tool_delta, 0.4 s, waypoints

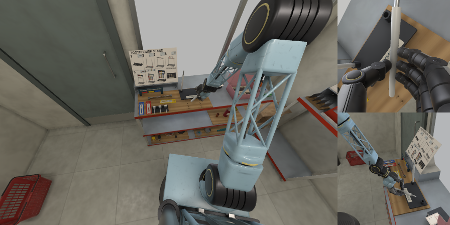R 277 731 714, 3 84 54, 67 39 -64, 7, tips 0 -16 175, 30 15 177, 0 15 178, -30 14 177. Base. Camera 844, 0 82 57, 100 0 0

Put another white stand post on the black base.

R553476516528530460493t500521490i500490496m500487495r500490496 B500500500
